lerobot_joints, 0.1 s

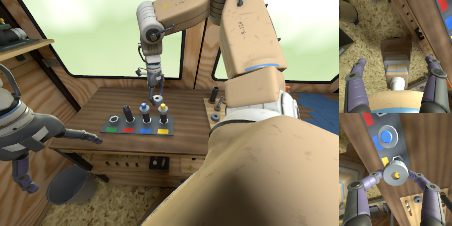R joints -37 142 35 103 -65 32 -143, 395 -375 196, -1 -1 -100, 27 -96 1, 48, tips 0 -33 146, 0 32 146. L joints 135 -12 -107 81 -71 45 -86, 348 -1 253, 0 0 -100, 0 -100 0, 126, tips 0 75 146, 0 -74 147. Torso joints 429. Base. Head -52 45. Camera 79 -66 541, 43 -56 -71, -79 -62 0
{"right_j1.pos": -37.3, "right_j2.pos": 141.7, "right_j3.pos": 35.4, "right_j4.pos": 102.5, "right_j5.pos": -64.8, "right_j6.pos": 32.4, "right_j7.pos": -142.8, "right_grip.pos": 38, "right_thumb_x.pos": 0.0, "right_thumb_y.pos": -32.6, "right_thumb_z.pos": 145.8, "right_index_x.pos": 0.0, "right_index_y.pos": 31.6, "right_index_z.pos": 146.4, "left_j1.pos": 134.9, "left_j2.pos": -11.6, "left_j3.pos": -106.5, "left_j4.pos": 80.9, "left_j5.pos": -70.9, "left_j6.pos": 44.9, "left_j7.pos": -86.0, "left_grip.pos": 100, "left_thumb_x.pos": 0.0, "left_thumb_y.pos": 74.6, "left_thumb_z.pos": 146.0, "left_index_x.pos": 0.0, "left_index_y.pos": -74.0, "left_index_z.pos": 146.6, "t1.pos": 429.5, "forward.pos": 0.0, "left.pos": 0.0, "turn_left.pos": 0.0, "pan.pos": -52.0, "tilt.pos": 45.0}

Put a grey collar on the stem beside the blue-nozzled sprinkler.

{"right_j1.pos": -39.4, "right_j2.pos": 143.3, "right_j3.pos": 37.5, "right_j4.pos": 99.8, "right_j5.pos": -65.1, "right_j6.pos": 32.9, "right_j7.pos": -144.8, "right_grip.pos": 26, "right_thumb_x.pos": 0.0, "right_thumb_y.pos": -15.3, "right_thumb_z.pos": 141.8, "right_index_x.pos": 0.0, "right_index_y.pos": 5.7, "right_index_z.pos": 139.3, "left_j1.pos": 134.9, "left_j2.pos": -11.6, "left_j3.pos": -106.5, "left_j4.pos": 80.9, "left_j5.pos": -70.9, "left_j6.pos": 44.8, "left_j7.pos": -85.9, "left_grip.pos": 100, "left_thumb_x.pos": 0.0, "left_thumb_y.pos": 74.6, "left_thumb_z.pos": 146.0, "left_index_x.pos": 0.0, "left_index_y.pos": -74.0, "left_index_z.pos": 146.6, "t1.pos": 429.6, "forward.pos": -0.2, "left.pos": -0.1, "turn_left.pos": 0.0, "pan.pos": -51.9, "tilt.pos": 45.0}
